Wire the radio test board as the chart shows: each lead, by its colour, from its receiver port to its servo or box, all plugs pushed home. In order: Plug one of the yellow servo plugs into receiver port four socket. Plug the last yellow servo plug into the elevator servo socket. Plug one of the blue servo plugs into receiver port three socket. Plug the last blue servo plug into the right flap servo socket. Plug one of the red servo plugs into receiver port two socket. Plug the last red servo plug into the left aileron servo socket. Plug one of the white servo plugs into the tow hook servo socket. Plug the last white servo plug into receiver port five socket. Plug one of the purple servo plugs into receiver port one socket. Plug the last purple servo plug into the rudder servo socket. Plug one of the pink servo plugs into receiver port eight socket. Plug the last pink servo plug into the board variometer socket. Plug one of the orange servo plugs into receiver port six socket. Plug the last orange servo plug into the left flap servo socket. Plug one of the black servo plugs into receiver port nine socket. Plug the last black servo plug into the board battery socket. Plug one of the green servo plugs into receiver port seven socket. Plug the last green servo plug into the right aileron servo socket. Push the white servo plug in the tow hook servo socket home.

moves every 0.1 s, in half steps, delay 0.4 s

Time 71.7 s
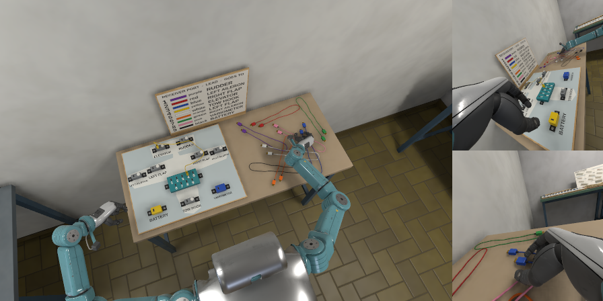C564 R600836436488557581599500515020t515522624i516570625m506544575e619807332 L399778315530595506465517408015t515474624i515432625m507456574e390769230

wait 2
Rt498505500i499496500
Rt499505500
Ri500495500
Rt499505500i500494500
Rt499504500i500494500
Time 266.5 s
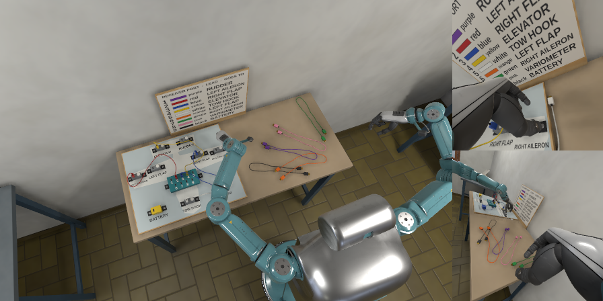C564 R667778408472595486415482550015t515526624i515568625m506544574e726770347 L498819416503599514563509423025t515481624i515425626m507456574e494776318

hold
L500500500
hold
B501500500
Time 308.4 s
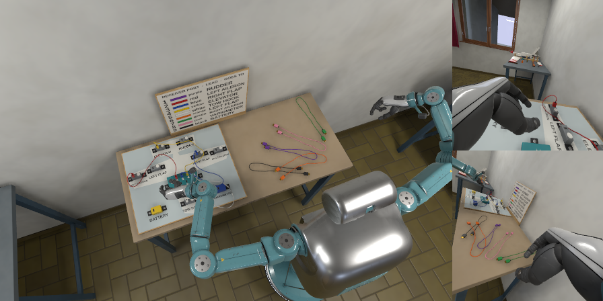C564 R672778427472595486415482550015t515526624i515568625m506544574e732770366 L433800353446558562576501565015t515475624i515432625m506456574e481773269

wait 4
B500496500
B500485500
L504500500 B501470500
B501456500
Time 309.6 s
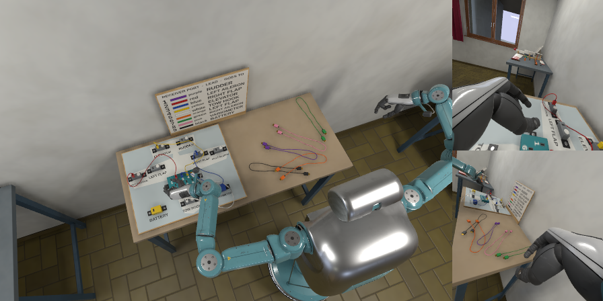C564 R683778432472595486415483550015t515526624i515568625m506544574e743770370 L444800357446557562575500566015t515475624i515432625m506456574e492773273

B501470500
B501486500
hold
hold
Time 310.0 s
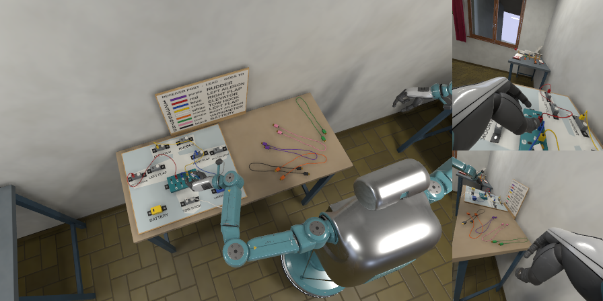C564 R705778440472595486415482550015t515526624i515568625m506544574e765770378 L466800366446557562575500566015t515475624i515432625m506456574e513773281

hold
hold
hold
hold
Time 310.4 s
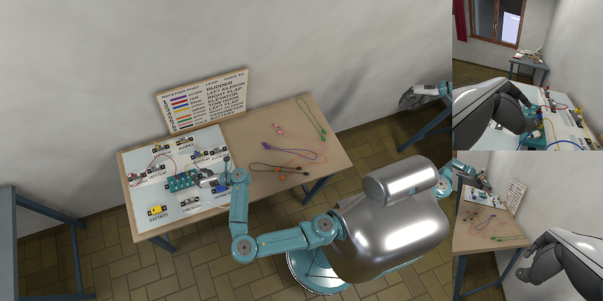C564 R708778441472595486415483550015t515526624i515568625m506544574e768770380 L468800367446557562575500566015t515475624i515432625m506456574e517773282

hold
hold
L487500539500498500500
L474504571
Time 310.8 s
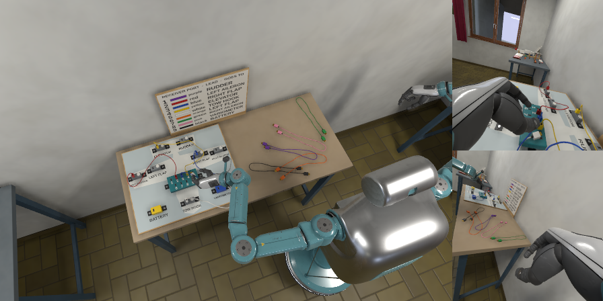C564 R708778441472595486415483550015t515526624i515568625m506544574e768770380 L469800367446557562575500566015t515475624i515432625m506456574e517773282

L481536557500496500500
L498566515499494502500
L510576476499494502500
L516570456
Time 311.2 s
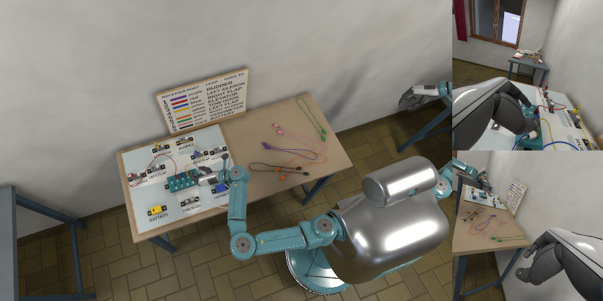C564 R708778441472595486415482550015t515526624i515568625m506544574e768770380 L466800374446557561575499566015t515475624i515432625m506456574e515775290

L517558454
L514544462
L509524478
L503508492
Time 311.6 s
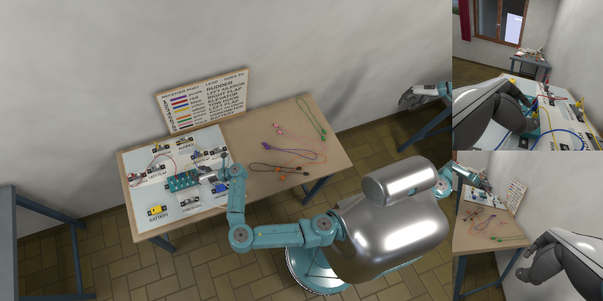C564 R708778441472595486415482550015t515526624i515568625m506544574e768770380 L467815372443557559572500569015t515475624i515432625m506456574e515778291

hold
L500500500
hold
hold
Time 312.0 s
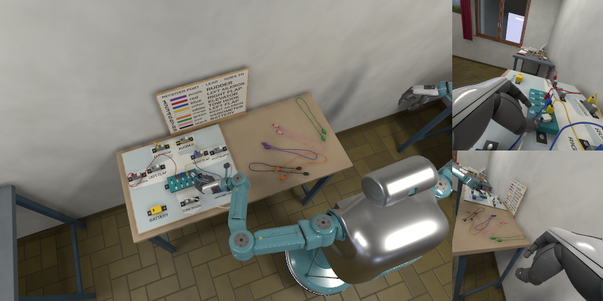C564 R708778441472595486415482550015t515526624i515568625m506544574e768770380 L469821367443557559572500569015t515475624i515432625m506456574e516777287

L487504518
L473508535
L471512539
L477516533
L483520523
L489522514
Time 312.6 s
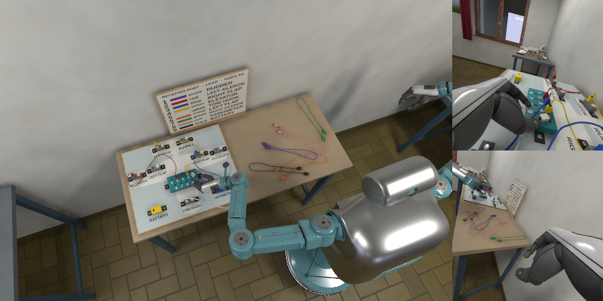C564 R708778441472595486415482550015t515526624i515568625m506544574e768770380 L466822370443558559572500569015t515475624i515432625m506456574e515779290

L493522507
L497520505
L499512502
hold
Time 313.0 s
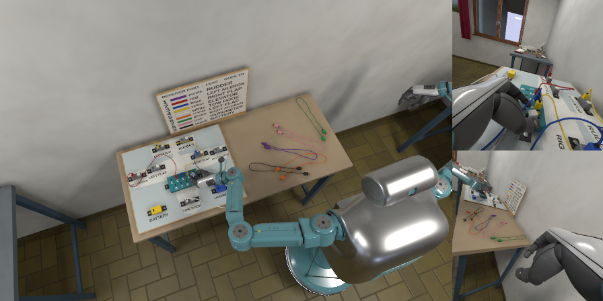C564 R708778441472595486415483550015t515526624i515568625m506544574e768770380 L462826376443557559572500569015t515475624i515432625m506456574e515782296

hold
Lt500495500i499503500
hold
Li499504500
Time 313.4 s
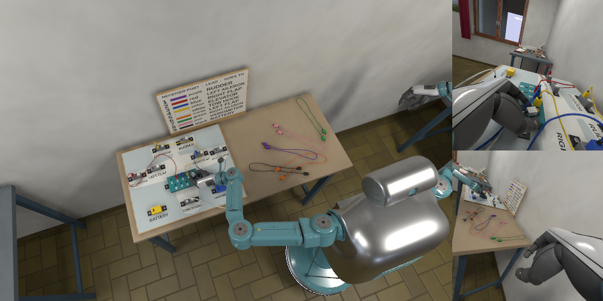C564 R708778441472595486415482550015t515526624i515568625m506544574e768770380 L462827376443557559572501569015t515475624i516433625m506456574e515782297

Lt500496500i499504500
Lt500499500i500505500
L501508503t500501500i500506500
Li500507500
Li500508499
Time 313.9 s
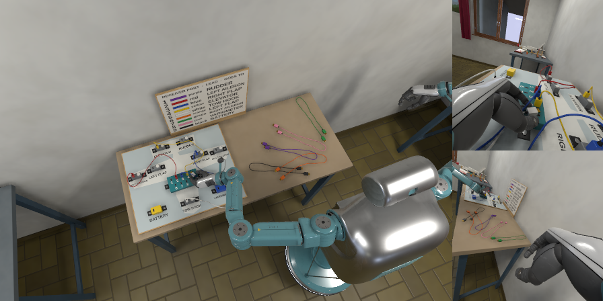C564 R708778441472595486415482550015t515526624i515568625m506544574e768770380 L462827376443557559572501569010t515470624i516434626m506456574e515782297

Li500509499
Li500509499
Li500508499
L502508504i501508499
Lt501496499i501507498
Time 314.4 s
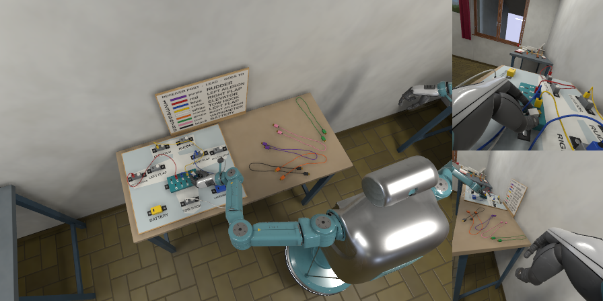C564 R708778441472595486415482550015t515526624i515568625m506544574e768770380 L462827376442557559572501569009t515471624i516439626m506456574e515782297

Lt501490498i502511496m500500498
Lt501485496i502516494m500500497
Lt501484496i502516494
Lm500500497
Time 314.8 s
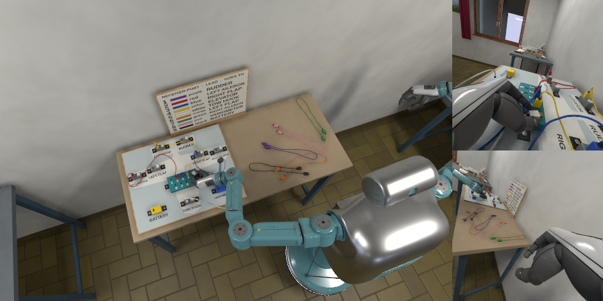C564 R708778441472595486415482550015t515526624i515568625m506544574e768770380 L462827376442557559572501569007t515472625i516444627m506456574e515782297

Lm500500497
Lm500500497
Lm500500497
hold
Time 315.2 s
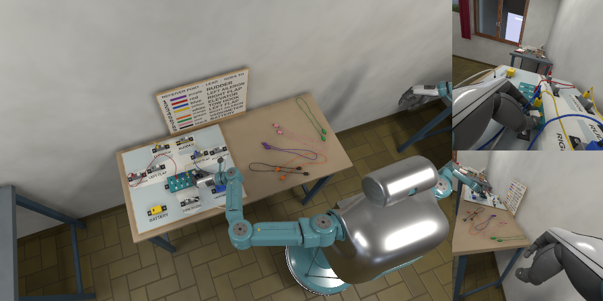C564 R708778441472595486415482550015t515526624i515568625m506544574e768770380 L462827376443557559572501569005t515471624i516445626m506456571e515782297

Lm500500497
hold
L501500503497502498500i503516494m500500497
L501488503493506500500
L500478504486512503500
L499476502479518503500t501489497i500512495m500499498
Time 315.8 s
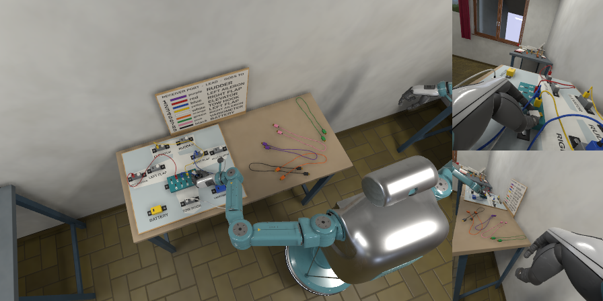C564 R708778441472595486415482550015t515526624i515568625m506544574e768770380 L462827376443557559572501569005t515470624i516445626m506456566e515782297

L499482502474522505500t502492498i499509497m500499499
L498488503472524506500t502492498m500499500
L497488505474524507500m500500501
L498488503474522507500m500500502
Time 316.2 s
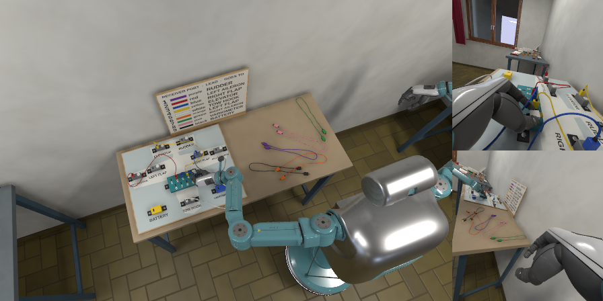C564 R708778441472595486415482550015t515526624i515568625m506544574e768770380 L462824377447562558578509563005t514470624i518445626m506456564e515781296

L498490503472522506500
L498492503472524506500
L498492503472522506500
L498492503472522506500
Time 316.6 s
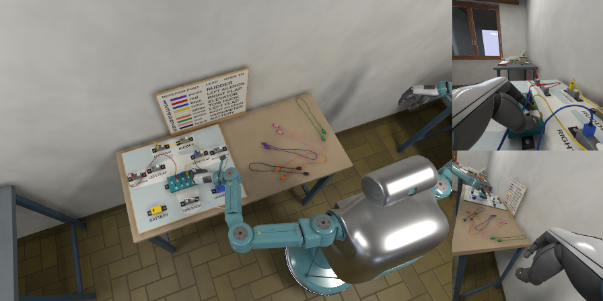C564 R708778441472595486415482550015t515526624i515568625m506544574e768770380 L462822377453570553586524545006t515471625i517445626m506455564e515779293

L500494504472524506500
L500494504472524506500
L498494503472522506500
L497494505474522507500
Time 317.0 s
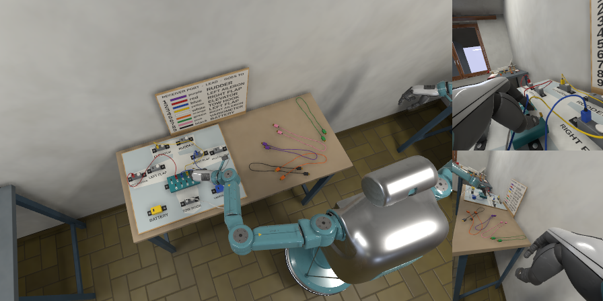C564 R708778441472595486415482550015t515526624i515568625m506544574e768770380 L461820378457579545590536524006t515471625i516445626m506455565e515778291

L499494506474524507500
L501494506472524506500
L501494506472522506500
L500496504472522506500
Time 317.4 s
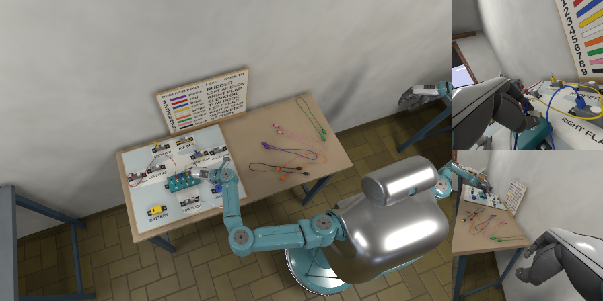C564 R708778441472595486415482550015t515526624i515568625m506544574e768770380 L461819378460585535590543500006t515471625i516445626m506455565e515777290

L499496506471524508500
L500496504472524506500
L501498506472522506500
L501498506472522506500e497492508
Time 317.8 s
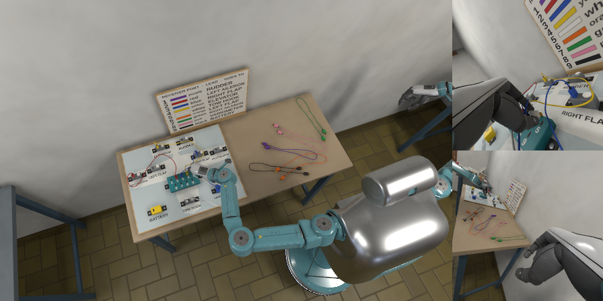C564 R708778441472595486415482550015t515526624i515568625m506544574e768770380 L461818379460589524586545475006t515471625i516445626m506455565e515777290

L501498506472524506500
L501496506474524507500
L501500506472524506500
L500500507472522506500
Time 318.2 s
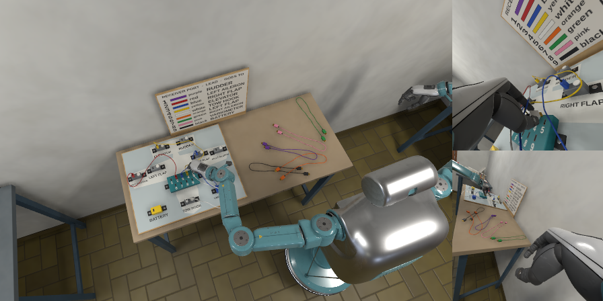C564 R708778441472595486415483550015t515526624i515568625m506544574e768770380 L461818380459590512577542452006t515471625i516445626m506455565e515776291

L500500504472522506500
L501500506472524506500
L501500506471524508500
L501502506471522508500
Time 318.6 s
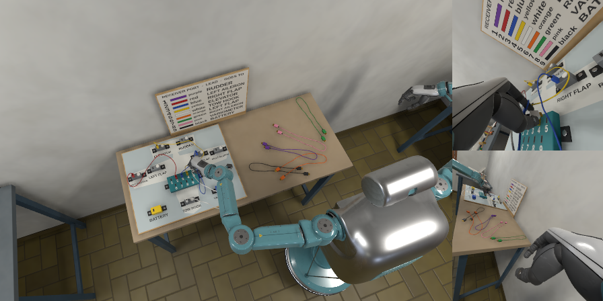C564 R708778441472595486415482550015t515526624i515568625m506544574e768770380 L461818380455589501565534432006t515471625i516445626m506455565e515775292

L502504504472522506500t501491498i501510497
L502504504472524506500t501492498i501509497
L502508504475522506500
L501514506480518506500t501491498i502510497
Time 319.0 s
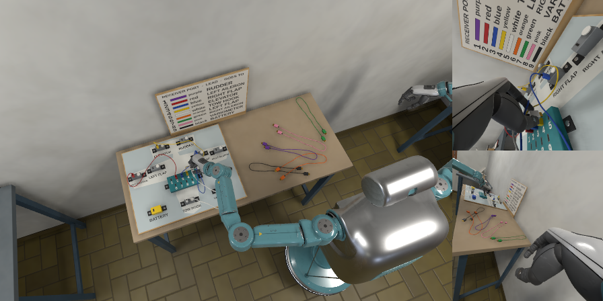C564 R708778441472595486415482550015t515526624i515568625m506544574e768770380 L460818381449586491551521416006t515471625i516445626m506455565e515775294

L501514503486512503500t501489498i502511497m500500499
Lt501488497i502512496
Li502511496m500500498
Lt501490498i502510497m500500499
